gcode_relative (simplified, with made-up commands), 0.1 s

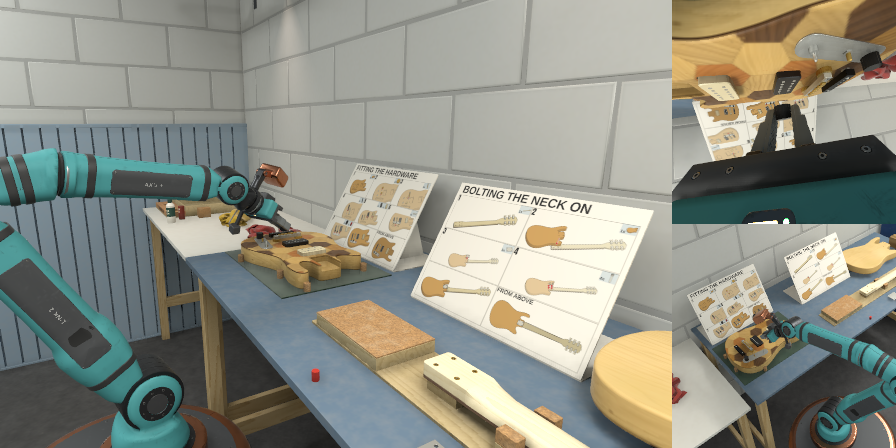R 481 36 121, 79 13 -60, -17 99 -1, 21. Camera -194 -1032 405, 62 76 -22, 77 -63 0

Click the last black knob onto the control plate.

G91 G1 X-4.5 Y18.6 Z-5.2 A0.1 B0.4 C1.8 S0.5
